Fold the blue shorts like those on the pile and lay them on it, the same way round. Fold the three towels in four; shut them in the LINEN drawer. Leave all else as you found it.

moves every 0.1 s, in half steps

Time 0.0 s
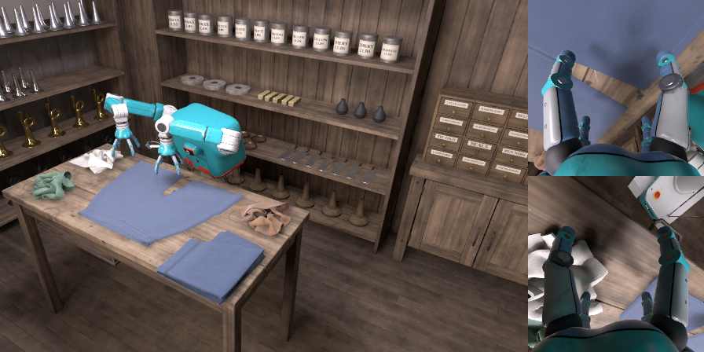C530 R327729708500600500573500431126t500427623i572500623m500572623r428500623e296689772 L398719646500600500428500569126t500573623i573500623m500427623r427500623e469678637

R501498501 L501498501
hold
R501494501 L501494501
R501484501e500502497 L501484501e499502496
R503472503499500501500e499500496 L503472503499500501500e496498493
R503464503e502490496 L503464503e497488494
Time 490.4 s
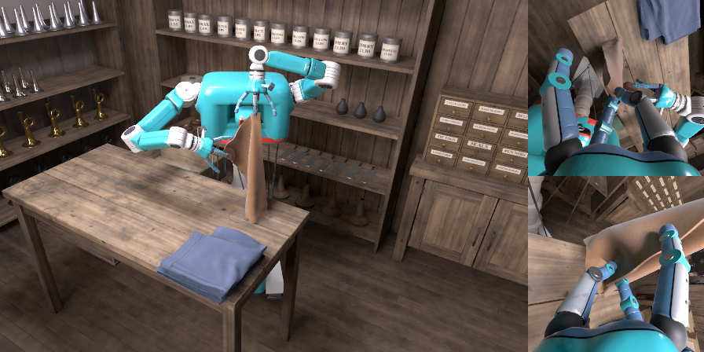C530 R467678606582548531542487410000t500492626i576500622m500504627r425500622e368676631 L497634608497598478488478403000t500505625i575500622m500497627r425500622e567602632

R493466496500530511500 L517476492497494500500e511474517
R493466496500530511500 L516476493499494499500e509478516
R495460494501530513500 L516476493497496500500
R493456493501526516500 L517478492497496500500
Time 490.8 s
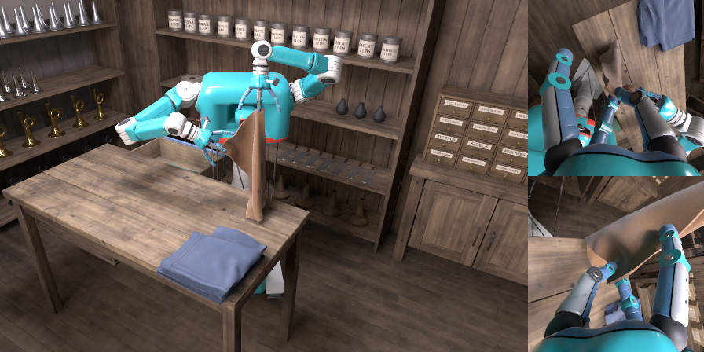C530 R465671604582555512521490403000t500493626i576500622m500504627r425500622e363667632 L501629606499597477491477403000t500505625i575500622m500497627r425500622e569597635

R493448490497522520500 L517476492499496501500
R493444490494518522500 L516476493499496501500
R493442490494514522500 L516476493497496500500
R493442490495510524500 L516476493497496500500e507482516
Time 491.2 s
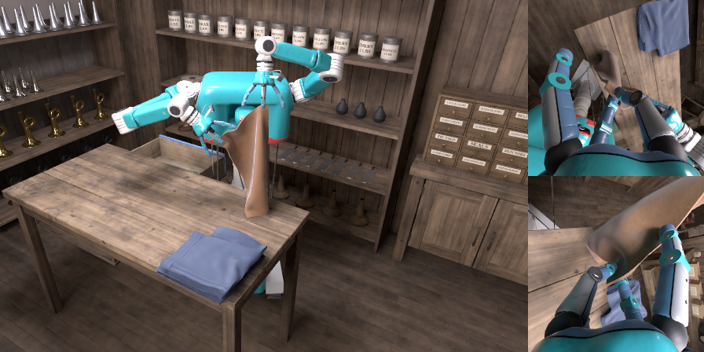C530 R464660601574568499509489401000t500493626i576500622m500504627r425500622e363653627 L504624604499597475494475403000t500505625i575500622m500497627r425500622e571596636

R493440490495508524500 L516476493499496499500e506478519
R495440491495510524500 L516476493497496500500e507482516
R493440490494510522500 L517476492497496500500e507488510
R495444489494510522500 L517476492497496500500e505492509
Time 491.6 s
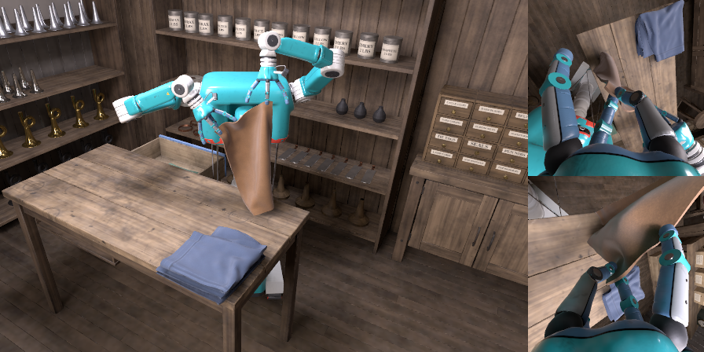C530 R462648598560579491504486401000t500493626i576500622m500504627r425500622e368639622 L508620602500597474497474404000t500505625i575500622m500497627r425500622e572592640

R495442489494510522500 L516476493499496501500
R496442490494510525500 L516476493499496501500
R497440491492508524500 L516476493497496500500
R499442490494506522500 L514476492499496499500e501484513
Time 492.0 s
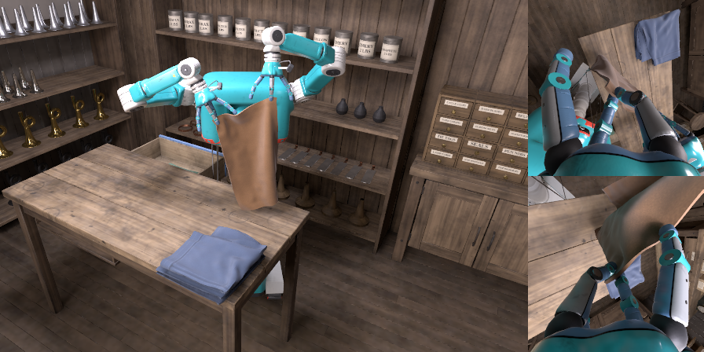C530 R461636596545588484500482402000t500493626i576500622m500504627r425500622e376626619 L511615600500596473500473404000t500505625i575500622m500497627r425500622e573591641

R500442489494504522500 L514476492499496499500e501482516
R505442490492504521500 L514476492497496500500e500484514
R507442490494502520500 L516476491497496500500
R506442489494502520500e541442506 L516476491497496500500
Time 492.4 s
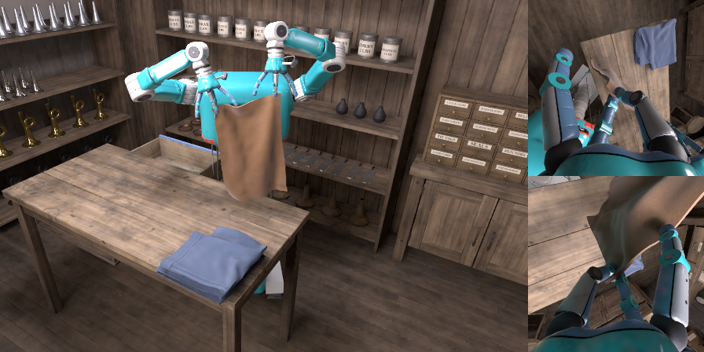C530 R461625593530593479501477403000t500493626i576500622m500504627r425500622e386614618 L515611597501596471503471404000t500505625i575500622m500497627r425500622e573587644

R506442489492502521500e539430515 L513476491497496500500
R506440492491500520500e539430521 L512474492
R506442492492500518500e540436522 L513476493497496500500
R505442490494502520500e545440524 L513476491e495488510
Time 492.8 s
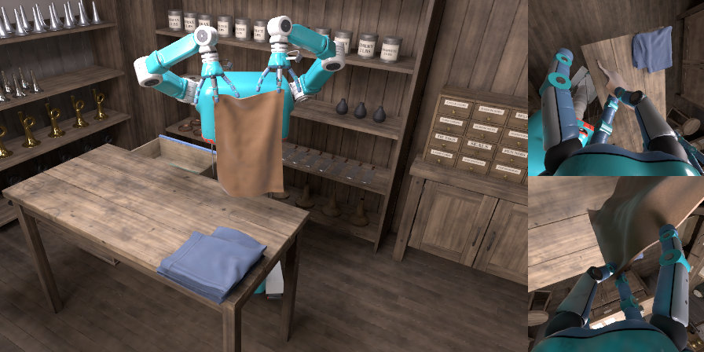C530 R462613590516595473504472404000t500492626i576500622m500505627r425500622e395600622 L518606595502595470505470405000t500505625i575500622m500497627r425500622e572586645

R506448492494502520500e543444525 L513478491e495484513
R506454495494502517500e537452525 L510480493499496501500e494486511
R504464496494500511500e528464521 L507484496
R503474497496500507500e519476515 L504488499499498499500
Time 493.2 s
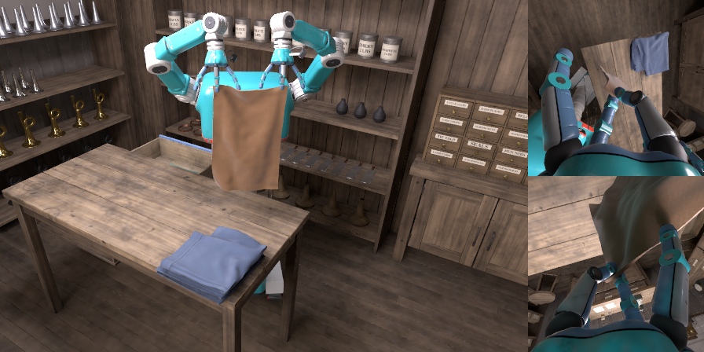C530 R463603588504595470507469405000t500492626i576500622m500505627r425500622e403589627 L520602593502595469507469405000t500505625i575500622m500497627r425500622e571584647

R500486500e510488507 L501494499
R499494501
R499498501500500500500
hold
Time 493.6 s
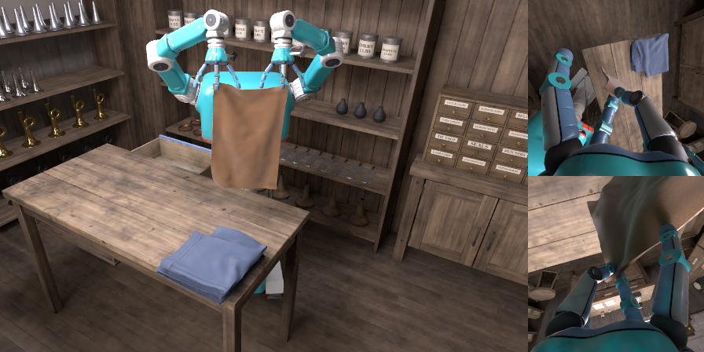C530 R463602588503595469507469405000t500492626i576500622m500505627r425500622e404588628 L520602592503595469507469405000t500505625i575500622m500497627r425500622e571583647

hold
hold
hold
hold
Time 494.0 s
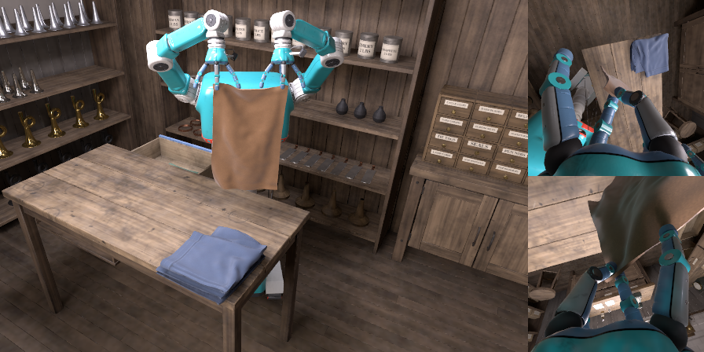C530 R463602588503595469507469405000t500492626i576500622m500505627r425500622e404588628 L520602592503595469507469405000t500505625i575500622m500497627r425500622e571583647

hold
hold
hold
hold
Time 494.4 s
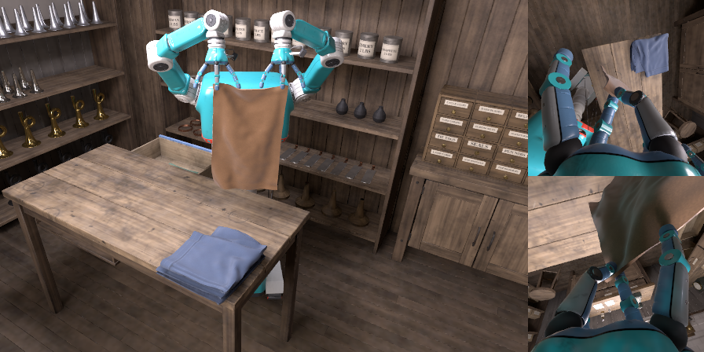C530 R463602588503595469507469405000t500492626i576500622m500505627r425500622e404588628 L520602592503595469507469405000t500505625i575500622m500497627r425500622e571583647

hold
hold
hold
hold
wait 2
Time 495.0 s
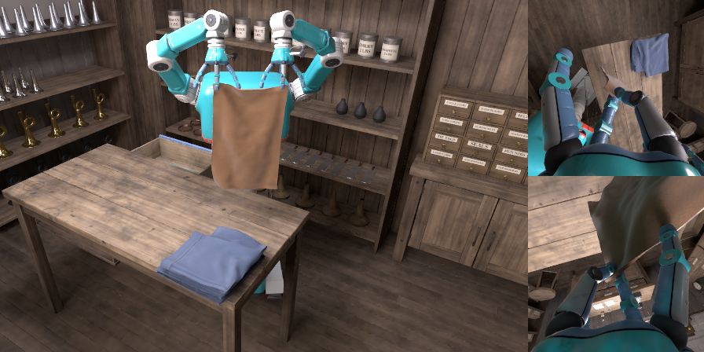C530 R463602588503595469507469405000t500492626i576500622m500505627r425500622e404588628 L520602592503595469507469405000t500505625i575500622m500497627r425500622e571583647

hold
hold
hold
hold
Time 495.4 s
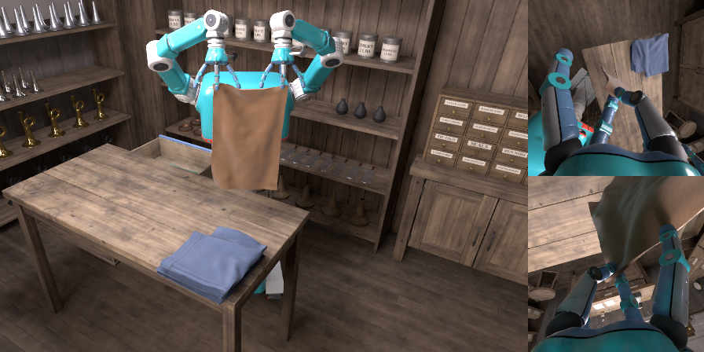C530 R463602588503595469507469405000t500492626i576500622m500505627r425500622e404588628 L520602592503595469507469405000t500505625i575500622m500497627r425500622e571583647

hold
B500500493
B500500482
B500500467
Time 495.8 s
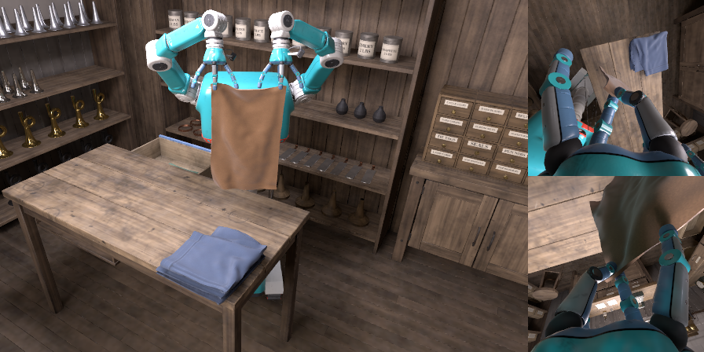C530 R460602588501595469504469405000t500492626i576500622m500505627r425500622e403588630 L517602591502595469504469405000t500505625i575500622m500497627r425500622e570583645

R496496504 B500499455
L497496503 B500497446
B500496438
B500494430
